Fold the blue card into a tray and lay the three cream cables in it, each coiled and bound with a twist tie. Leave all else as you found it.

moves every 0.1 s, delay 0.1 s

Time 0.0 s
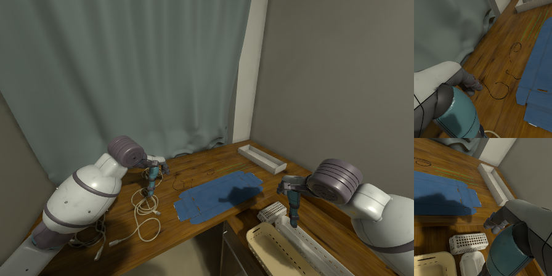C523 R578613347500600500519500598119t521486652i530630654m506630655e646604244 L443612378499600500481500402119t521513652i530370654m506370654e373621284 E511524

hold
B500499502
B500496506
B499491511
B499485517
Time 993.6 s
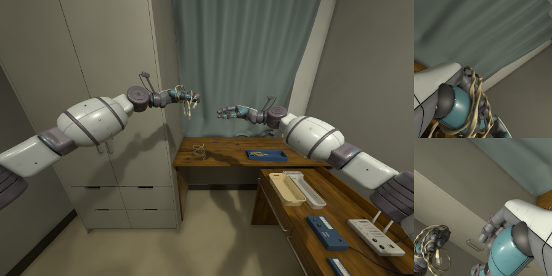C522 R520540423404509474474500597042t521527653i530589655m506588655e624567311 L486520421599511491491499400000t521456654i529437655m507441654e371556310 E500523

R500499499
hold
hold
hold
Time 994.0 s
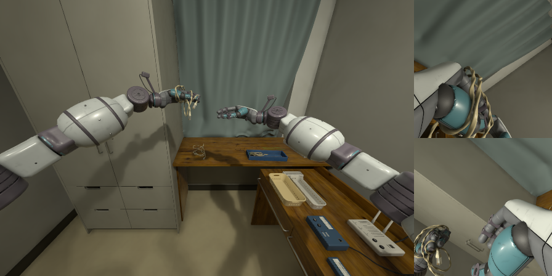C522 R520540423404509475474500597041t521527653i530589655m506588655e624567311 L486520421599511491491499400000t521456654i529437655m507441654e371556310 E500523

hold
R488504501490499504500i500499500m500498500e492509505
R477508502481498507500t500504500i500495500m500495500e485512509
R470512503477497509500t500505500m500494500e483510511
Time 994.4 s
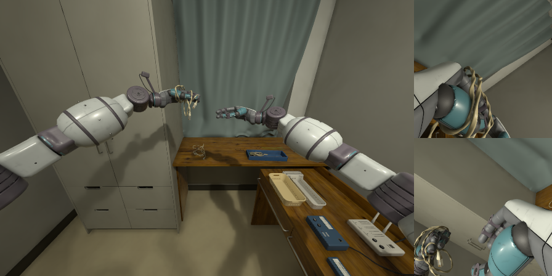C522 R517541423404503473474508596040t521527653i530588655m506587655e623568312 L486520421599511491491499400000t521456654i529437655m507441654e371556310 E500523

R470507503478497509500i500495500e482508510
R471510502477497509500t500504500i500496500e481513510
R471510501478497508500t500501500i500498500m500499500e481513509
R472509501480497508500t501508499i500495499m500496499e481514508
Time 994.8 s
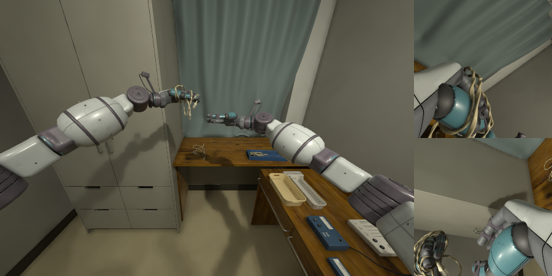C522 R505544424406481471466534588029t522533653i530582655m506582655e615573315 L486520421599511491491499400000t521456654i529437655m507441654e371556310 E500523

R473504500482497507500t500501500i500499500m500499500e482512507
R473504498485498505500t500505499i500496499m500498499e486508506
R474500497489499504500t499498500i500502500m500502500e489502505
R475495496494499503500e492497505
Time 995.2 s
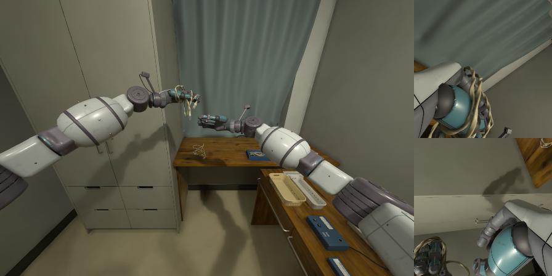C522 R494545424409466474459551576022t522537653i530579654m506580654e608578318 L486520421599511491491499400000t521456654i529437655m507441654e371556310 E500523

R476492494497500501500e493495505
R477493493e494495505
R479490494500500500500e494494504
R487495496
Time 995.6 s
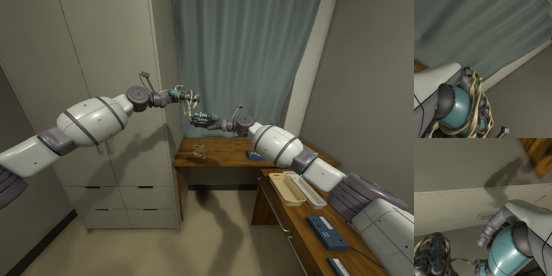C522 R484542422410463476458553574026t521535653i530581654m506581654e605577321 L486520421599511491491500400000t521456654i529437655m507441654e371556310 E500523

hold
hold
hold
hold
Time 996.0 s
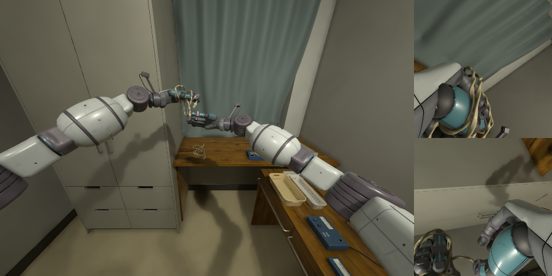C522 R481541421410463475458553573026t521535653i530582654m506582654e604576321 L486520421599511491491499400000t521456654i529437655m507441654e371556310 E500523

hold
R499499500
R499498500
hold
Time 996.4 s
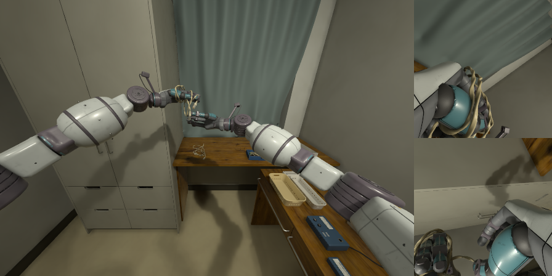C522 R481541421410463475458553573027t521535653i530582654m506582654e604576322 L486520421599511491491499400000t521456654i529437655m507441654e371556310 E500523

hold
hold
R494498498
R489496495
R485494494
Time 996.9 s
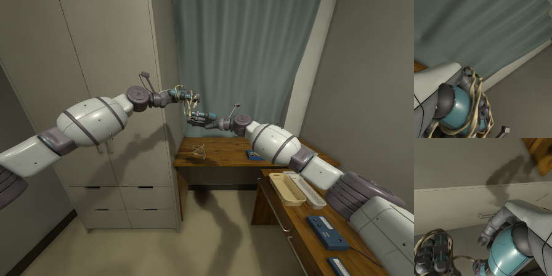C522 R481541421410463475458553573027t521535653i530582654m506582654e603575322 L486520421599511491491499400000t521456654i529437655m507441654e371556310 E500523

R486494494
R486494494
R487495494
R487495495
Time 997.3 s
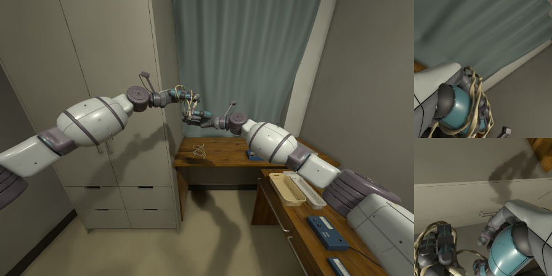C522 R475538419410463475458553573027t521535653i530582654m506582654e602574323 L486520421599511491491499400000t521456654i529437655m507441654e371556310 E500523

R487495495
hold
R497499498
hold
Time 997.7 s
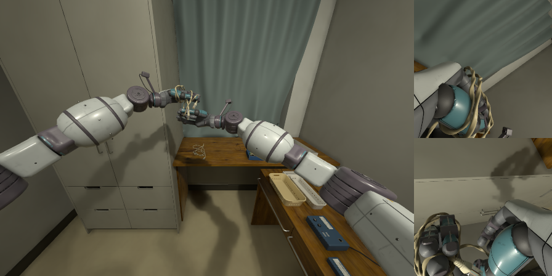C522 R470536416410463475458553573027t521535653i530582654m506582654e600573324 L486520421599511491491499400000t521456654i529437655m507441654e371556310 E500523

Rt500502500i500498500m500497500
Rt500504500i500497500m500495500
Ri500497500
Ri500496500m500495500
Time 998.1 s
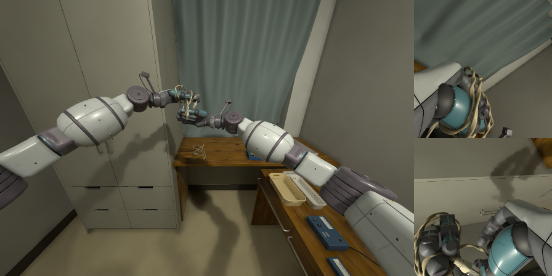C522 R470536416410463475458553573023t521536653i530580654m506579654e600573324 L486520421599511491491499400000t521456654i529437655m507441654e371556310 E500523

Rt500503500i500496500m500495500
Rm500495500
Rt500503500i500496500m500495500
Rt500503500i500496500m500495500
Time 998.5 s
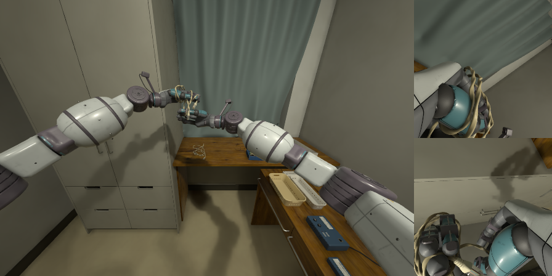C522 R470536416410463475458553573015t522539653i530576654m506574654e600573324 L486520421599511491491499400000t521456654i529437655m507441654e371556310 E500523

Ri500496500m500495500
Rt500503500i500496500m500495500
Rt500503500i500496500m500495500
Rt500503500i500496500m500497500
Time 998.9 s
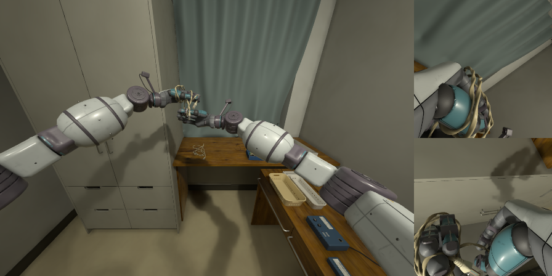C522 R470536416410463475458553573006t522543653i530571654m506567655e600573324 L486520421599511491491499400000t521456654i529437655m507441654e371556310 E500523

Rt500503500i500496500
Rt499503500i500496500
Rt499503500
Rt500503500i500498500
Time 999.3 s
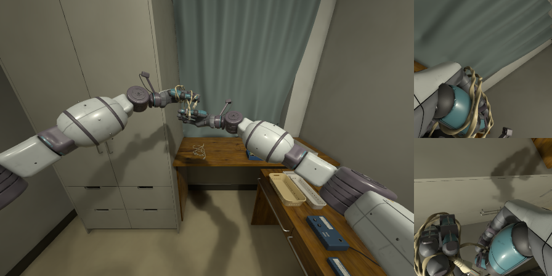C522 R470536416410463475458553573000t522546653i530567655m506564655e600573324 L486520421599511491491499400000t521456654i529437655m507441654e371556310 E500523

Rt500504500
Rt500502500
Rt501504499i500496499m500498499
Rt501511496i499490497m500496498
Rt502518493i499486494m501494497
Rt501512496i499491496m501497499
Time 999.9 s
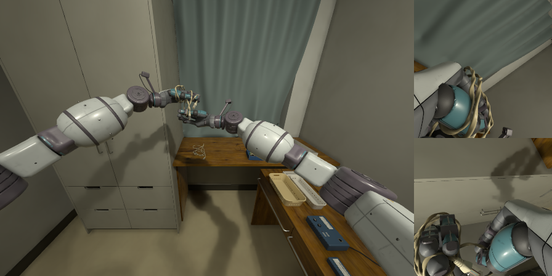C522 R470536416410463475458553573000t521550653i530565655m506563654e600573324 L486520421599511491491499400000t521456654i529437655m507441654e371556310 E500523

Rt501504499i500496498m500501500
Rt502510497i500492497m500497499
Rt503518493i500486494m500494497
hold
hold
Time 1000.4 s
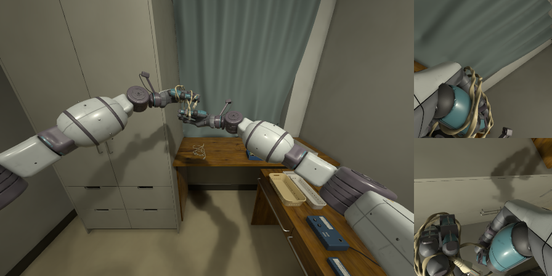C522 R470536416410463475458553573000t521551652i530564655m506561653e600573324 L486520421599511491491499400000t521456654i529437655m507441654e371556310 E500523

hold
hold
R494513501496502492500m501496498e507476501 L491507492500500493500
R490526504493504484500 L482513484499500487500
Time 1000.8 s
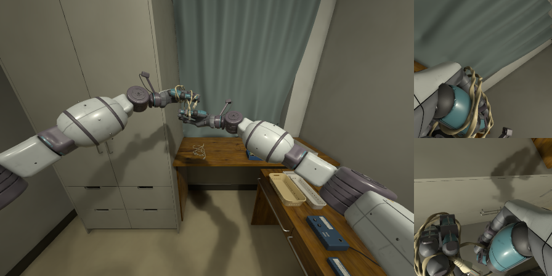C522 R470536416410463475458553573000t521552652i531563654m506560653e600573324 L486520421599511491491499400000t521456654i529437655m507441654e371556310 E500523

R489527508490505481500 L477515483499500486500
R490521513488505483500 L481510486499501488500
R496510522486506488500 L490506492500501492500
R501504531484506492500 L497503496500501496500
